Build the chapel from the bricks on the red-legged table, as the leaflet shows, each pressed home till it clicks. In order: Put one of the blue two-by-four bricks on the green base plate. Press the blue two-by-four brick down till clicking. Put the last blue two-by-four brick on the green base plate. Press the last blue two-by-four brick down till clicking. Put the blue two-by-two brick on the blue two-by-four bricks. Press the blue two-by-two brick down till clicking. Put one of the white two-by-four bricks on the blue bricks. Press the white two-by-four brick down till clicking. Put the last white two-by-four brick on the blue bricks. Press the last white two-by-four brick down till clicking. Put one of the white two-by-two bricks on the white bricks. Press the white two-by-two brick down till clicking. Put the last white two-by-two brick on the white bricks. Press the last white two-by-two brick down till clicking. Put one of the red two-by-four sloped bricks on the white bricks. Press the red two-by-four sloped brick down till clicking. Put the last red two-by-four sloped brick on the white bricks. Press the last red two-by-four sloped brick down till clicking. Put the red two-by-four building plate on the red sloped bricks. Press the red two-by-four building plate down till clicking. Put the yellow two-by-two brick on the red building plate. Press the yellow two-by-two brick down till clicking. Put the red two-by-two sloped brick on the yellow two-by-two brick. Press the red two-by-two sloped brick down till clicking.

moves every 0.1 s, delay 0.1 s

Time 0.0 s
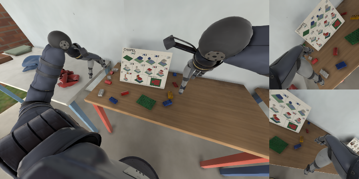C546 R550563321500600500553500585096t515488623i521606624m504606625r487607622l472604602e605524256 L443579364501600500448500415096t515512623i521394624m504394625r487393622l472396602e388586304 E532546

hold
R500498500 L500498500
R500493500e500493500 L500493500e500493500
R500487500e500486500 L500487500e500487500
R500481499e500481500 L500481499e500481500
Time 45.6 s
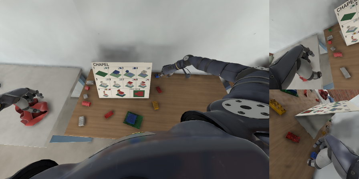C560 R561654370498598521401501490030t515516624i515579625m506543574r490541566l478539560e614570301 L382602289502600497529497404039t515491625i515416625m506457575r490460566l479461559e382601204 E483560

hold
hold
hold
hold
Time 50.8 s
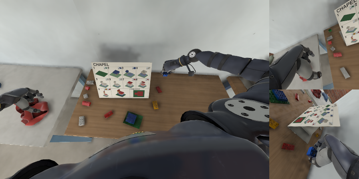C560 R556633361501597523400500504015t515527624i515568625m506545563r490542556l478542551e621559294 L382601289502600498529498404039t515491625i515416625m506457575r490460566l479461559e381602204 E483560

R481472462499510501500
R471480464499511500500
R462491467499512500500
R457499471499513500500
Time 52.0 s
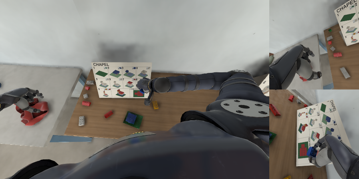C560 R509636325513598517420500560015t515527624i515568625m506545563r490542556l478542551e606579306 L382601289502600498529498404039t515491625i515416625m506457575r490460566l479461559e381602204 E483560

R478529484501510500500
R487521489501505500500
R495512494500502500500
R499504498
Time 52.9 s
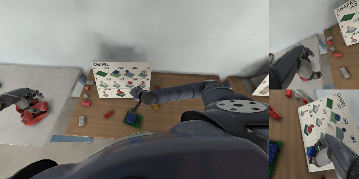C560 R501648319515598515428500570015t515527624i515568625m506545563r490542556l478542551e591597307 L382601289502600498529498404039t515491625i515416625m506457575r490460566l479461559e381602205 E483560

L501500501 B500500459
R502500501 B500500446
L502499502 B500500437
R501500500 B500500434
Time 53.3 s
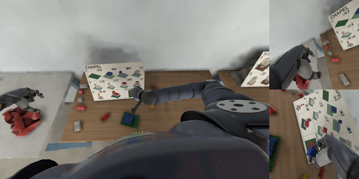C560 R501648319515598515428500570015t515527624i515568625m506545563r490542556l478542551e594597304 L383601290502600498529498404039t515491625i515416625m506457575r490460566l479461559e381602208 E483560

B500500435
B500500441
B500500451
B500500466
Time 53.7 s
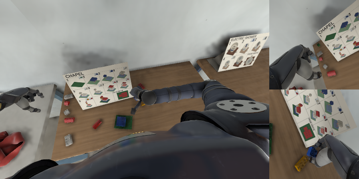C560 R501648319515598515428500570015t515527624i515568625m506545563r490542556l478542551e593597305 L383601290502600498529498404039t515491625i515416625m506457575r490460566l479461559e380601207 E483560

L499500499 B500500482
B495500491
R498500499 L499500498 B483500487
B468501476
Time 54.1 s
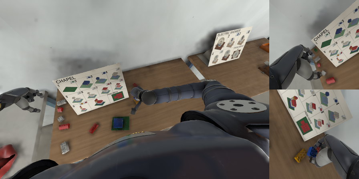C560 R501648318515598515428500570015t515527624i515568625m506545563r490542556l478542551e592597306 L382601290502600498529497404039t515491625i515416625m506457575r490460566l479461559e381601204 E483560

R503498496501500500500 L503498495 B455501465
B449502461
L502498497 B450502460
B457501466
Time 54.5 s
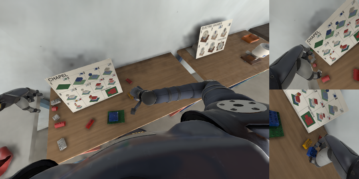C560 R501648319515598516428500570015t515527624i515568625m506545563r490542556l478542551e591597307 L382601290502600498529498404039t515491625i515416625m506457575r490460566l479461559e381602205 E483560

B470501478
B487500490
R498501503 L498502503
hold
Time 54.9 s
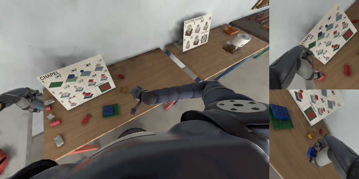C560 R501647319515598516428500570015t515527624i515568625m506545563r490542556l478542551e591597308 L382601290501600499529498404039t515491625i515416625m506457575r490460566l479461559e381602206 E483560

R499501502
hold
hold
hold
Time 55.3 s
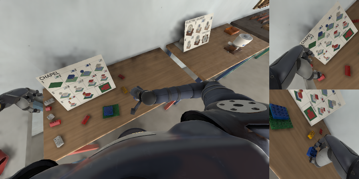C560 R501648319516598516428500570015t515527624i515568625m506545563r490542556l478542551e591597306 L382601289502600498529498404039t515491625i515416625m506457575r490460566l479461559e381602204 E483560

hold
R491502498500504500500
R482503494500508500500
R471505490500512500500
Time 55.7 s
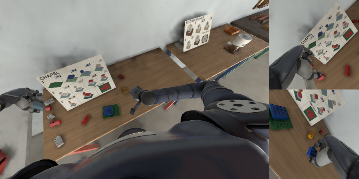C560 R499648318516598515430500571015t515527624i515568625m506545563r490542556l478542551e589599306 L382601289502600498529498404039t515491625i515416625m506457575r490460566l479461559e381602204 E483560

R463508488500515500500
R458511488500516500500e441529493
R458512488500516499500e440524490
R459512487501516500500e442521486
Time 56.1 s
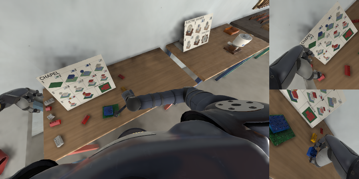C560 R482652313519598510449501586015t515527624i515568625m506545563r490542556l478542551e561614303 L382601289502600498529498404039t515491625i515416625m506457575r490460566l479461559e381602204 E483560

R459513487501516500500e445517482
R460515487500516500500e447513479
R463516488500515500500e452508478
R473515490500512500500
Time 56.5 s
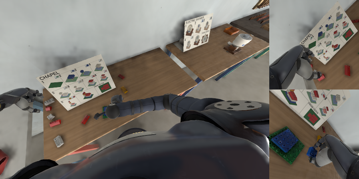C560 R466658308521598506469501595015t515527624i515568625m506545563r490542556l478542551e543619297 L382601289502600498529498404039t515491625i515416625m506457575r490460566l479461559e381602205 E483560

R483512494501508501500
R493507497501504501500
R498502499500501500500
hold
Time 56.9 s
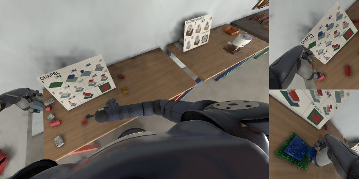C560 R458663305522598504482500598015t515527624i515568625m506545563r490542556l478542551e532621291 L383602289502600498529498404039t515491625i515416625m506457575r490460566l479461559e381602205 E483560

hold
R501501498500499501500
R502502496
R502506497501499500500
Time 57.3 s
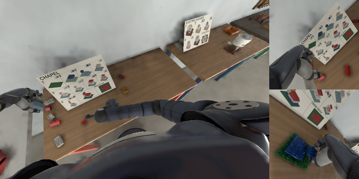C560 R458663304521598504481500598015t515527624i515568625m506545563r490542556l478542551e532621291 L383602289502600498529498404039t515491625i515416625m506457575r490460566l479461559e381602204 E483560

R500509498
R499511499
R499510500
R499507500
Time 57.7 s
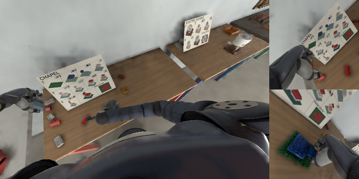C560 R458667303521598505481499598015t515527624i515568625m506545563r490542556l478542551e533622289 L382602289502600498529498404039t515491625i515416625m506457575r490460566l479461559e381602205 E483560

R500504500
R500503500
R500504500
hold
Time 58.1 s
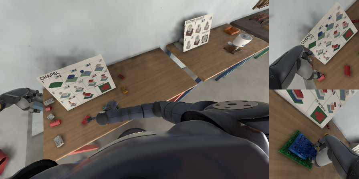C560 R458669303521598505481499598015t515527624i515568625m506545563r490542556l478542551e533622289 L382601289502600498529498404039t515491625i515416625m506457575r490460566l479461559e381602205 E483560

hold
Rt502512497i501488497r500501500
Rt501504499i501496499
Rt500499500i500501500r500499500
Rt500498500i500502500r500499500
Rt500498500
hold
Rt500498500i500502500
hold
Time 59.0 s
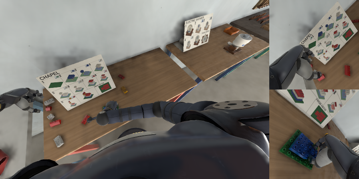C560 R458670303521598505481499598019t515524624i515571625m506545563r490542556l478542551e533622289 L382602289502600498529498404039t515491625i515416625m506457575r490460566l479461559e381602204 E483560

R500497500t500498500i500501500m500499502r500500502l500499501
R500488500t500498500i500501500m500499506r500500504l500499504
R501481499499500501500m500498507r500499503l500499503
R503485494498500506500m500499507r500499506l501499505e510500504
R505494489498499511500t500499500m500500505l500500503
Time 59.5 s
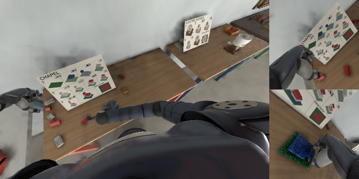C560 R458665303521598504481500598021t515522624i515572625m506544568r490541560l478540554e533621289 L383602289502600498529498404039t515491625i515416625m506457575r490460566l479461559e381602205 E483560

R506499487497499514500m500500502r500500504l500500503
R506500488497499513500m500500502r500500502l500500502
R503500492498500508500m500500502r500500502
hold
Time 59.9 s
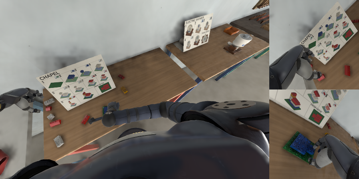C560 R459664298502600501479500598022t514521624i515573625m506543572r490541564l478540558e543623288 L382601289502600498529498404039t515491625i515416625m506457575r490460566l479461559e381602205 E483560

R500503500l501500501
R500506500
R501508500l500499501
R501509500l500499501
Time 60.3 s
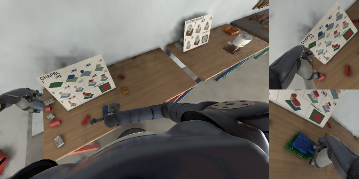C560 R459666297500600500480500598022t514521624i515573625m506543574r490541566l479540559e544624287 L383602289502600498529498404039t515491625i515416625m506457575r490460566l479461559e381602204 E483560

R501511500i500501501
R501512499
R501512499
R501514499
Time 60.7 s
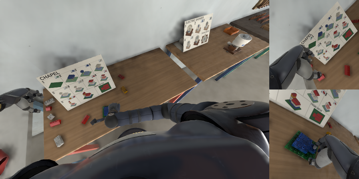C560 R459667298499600502480498598021t514521624i515572625m506543574r490541566l479539560e544624287 L382601290502600498529498404039t515491625i515416625m506457575r490460566l479461559e381602205 E483560

R501514499i501503502
hold
Ri501504502
R501514499497499498500i501505502
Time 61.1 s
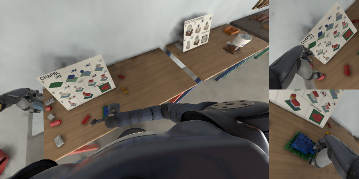C560 R458667299498600503480497598021t514521624i514571625m506543574r490541566l479539560e544624287 L382601290502600498529498404039t515491625i515416625m506457575r490460566l479461559e381602205 E483560

R501513499i502506502 L497501503t500496500i500504500
R501507499 L488505506501498500500t500495500i500505500
R501499499i502507502e499499504 L477511509502496501500t500495500i500505500
R500488500i501506501e498497507 L466519511501495501500t500498500m500500499
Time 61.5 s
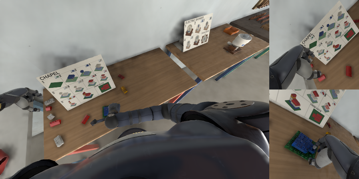C560 R459666298499600502480498598022t514521624i516573626m506543574r490541566l479539560e544624287 L379603291501600500531499405033t515487625i515420625m506457575r490460566l479461559e381602205 E483560

R501477503 L459524512500495500500t500493499i500508499m500500498r500500498l500500499
R513474510i499498499 L458527512500495500500t500499500i500502500m500500499r500500499l501500500
R526477520t501496501i499500499 L459529512501495501500i500499500m500500501r500500501l500500501
R534478527t501489501i499507499 L461530514501495501500m500500501r500500501l500500501
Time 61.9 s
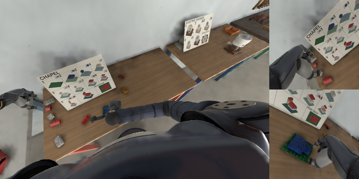C560 R463657301500600500479500598024t514521624i516576626m506543574r490541566l479539560e546623290 L362614296502600500538499408027t515483624i515425625m506457573r490460565l479461559e383603205 E483560

R537478530e535487520 L462532515500495501500
R537478530t500493500e537485520 L463533516500495501500
R536478530500499500500e537483516 L464534517500496501500
R537477529e538481513 L466535518501496501500
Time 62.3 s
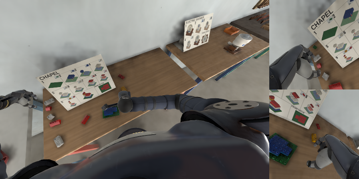C560 R481646315499600500479500598038t515510625i515584626m506543574r490541566l479539560e565616299 L343630303501600499545499411030t515485625i515422625m506457574r490460566l479461560e382605211 E483560

R538476528500499500500e539479512 L468535520501495501500
R538476527e539477510 L470536522501495501500
R538476526500499500500 L472538523500496501500
R539475524500498500500 L474540522500496501500
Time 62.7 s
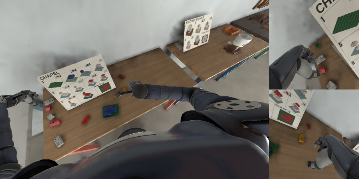C560 R495637326499600500478499597039t515510625i515584626m506543574r490541566l479539560e578609303 L331644311501600499550499414030t515485625i515422625m506457574r490460566l479461560e382606220 E483560

R540475523500498499500 L477540520501496501500
R540474521500498499500 L484533515501497501500
R541474519500498500500 L490523509501498501500
R542473517e543456491 L495512504
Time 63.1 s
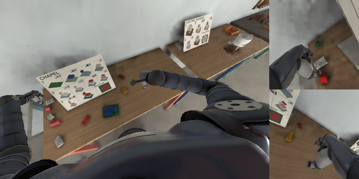C560 R513625335500600500474500597039t515510625i515584626m506543574r490541566l479539560e597596303 L323659318501600499554499416030t515485625i515422625m506457574r490460566l479461560e384605234 E483560

R542472514500499500500 L499503501500499501500
R543472512
R544473510 L501500500
R544473508500499500500
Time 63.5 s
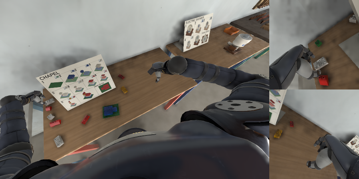C560 R532613341500600501473499596039t515510625i515584626m506543574r490541566l479539560e615575297 L322661319500600499555499417030t515485625i515422625m506457574r490460566l479461560e384605237 E483560

R544473506
R545474504499499500500
R545475502499499500500
R536480501
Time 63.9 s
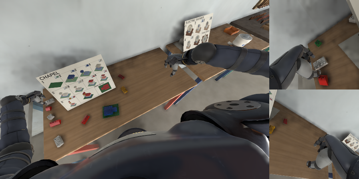C560 R554601344500600500471500596039t515510625i515584626m506543574r490541566l479539560e628538277 L322661319500600500555499417030t515485625i515422625m506457574r490460566l479461560e384605237 E483560

R525487500501499501500
R513494500
R504498501500500500500
hold
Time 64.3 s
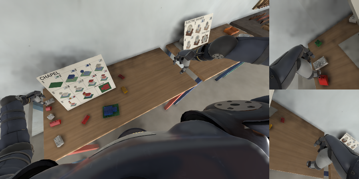C560 R561597344499600501470499595039t515510625i515584626m506543574r490541566l479539560e628527270 L322661319500600500555499417030t515485625i515422625m506457574r490460566l479461560e384605237 E483560

hold
L497505504501499500500
R500500499 L495511507
L496515505500499501500
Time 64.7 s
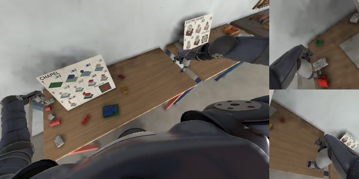C560 R560597344499600501470499596039t515510625i515584626m506543574r490541566l479539560e628527270 L321664321501600500556500417030t515485625i515422625m506457574r490460566l479461560e384605240 E483560

L498516502
L500516500
L501513500
L500508499
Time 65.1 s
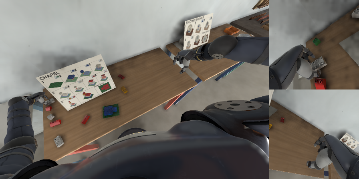C560 R560597344500600500470499596039t515510625i515584626m506543574r490541566l479539560e628527270 L320670321500600500556500417030t515485625i515422625m506457574r490460566l479461560e385605242 E483560

L500505499
hold
hold
Lt500495500i500504500
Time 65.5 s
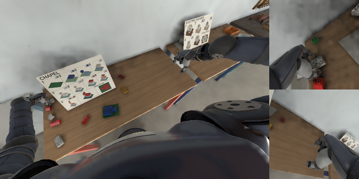C560 R560597344500600500470499596039t515510625i515584626m506543574r490541566l479539560e628527270 L321671321499600500556500417030t515485625i515422625m506457574r490460566l479461560e386605243 E483560

Lt500487500i500512500
hold
Lt500498499i500501500
Lt501493498i501506499m500500499r500500499l500500499
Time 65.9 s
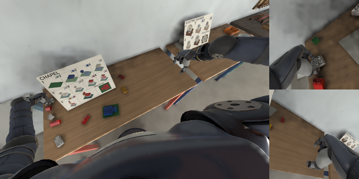C560 R560597344500600500470499596039t515510625i515584626m506543574r490541566l479539560e628527270 L321671321499600500556500417016t515475625i515431625m506457574r490460566l479461560e386605243 E483560

Lt501487497i501513497m500500497r500500497l501500497
Lt502483496i502517496
Lt501484496m500500497r500500497l501499497
Lt501483495i502516495m500500497r500500497l501500497
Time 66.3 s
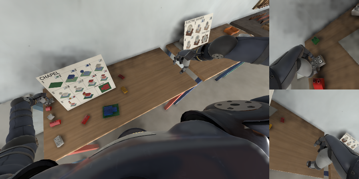C560 R560597344500600500470499596039t515510625i515584626m506543574r490541566l479539560e628527270 L321671321499600500557500417014t515473624i515432625m506457571r490460563l479461557e386605243 E483560

Lm500500497r500500497l501500498
Lm500500497r500500497l500500498
L500499500m500500497r500500497l500500498
L500494500
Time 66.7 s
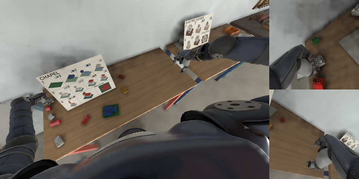C560 R560597344500600500470499596039t515510625i515584626m506543574r490541566l479539560e628527270 L321671321499600500557500417013t515473624i515432625m506457568r490460560l479461554e386605243 E483560

L501487499m500500497r500499498l500499498
L506474495500504500500
L512462491500508500500
L517456486500511499500t501484496i503517496m500499498r499499499l500499499
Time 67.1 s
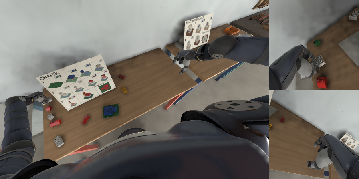C560 R560597344500600500470500596039t515510625i515584626m506543574r490541566l479539560e628527270 L323661319499600500552501414013t515473624i515432625m506457564r490459558l479460552e384606235 E483560

L520454482500513499500
L523456478500516499500
L524460474500518499500m500499500r500499499l500499499
L524466472500519499500
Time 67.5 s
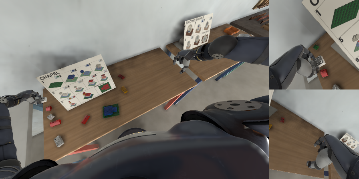C560 R560597344500600500470499596039t515510625i515584626m506543574r490541566l479539560e628527270 L331644311499600501534501406014t515473624i515432625m506456563r490459557l478459551e381604223 E483560

L525472471499519499500
L529478474499519499500e499494472
L532482478500520499500
L537486483500520499500
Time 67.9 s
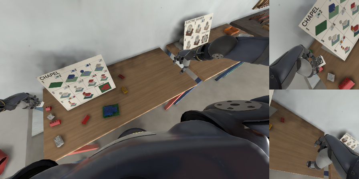C560 R560597344500600500470499595039t515510625i515584626m506543574r490541566l479539560e628527270 L343632300499600500507500400014t515473624i516432625m506455563r490458556l478458551e379600208 E483560

L541489488499519499500
L545492493499519499500
L548494497500519499500
L551497500500519499500
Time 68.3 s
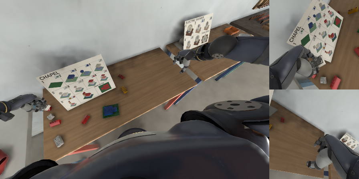C560 R560597344500600500470499596039t515510625i515584626m506543574r490541566l479539560e628527270 L361628295499600500478500402014t515473624i516432625m506455563r490458556l478458551e380600201 E483560

L553499503500519499500
L554501505499519499500
L554503506500519499500
L552507505500519499500
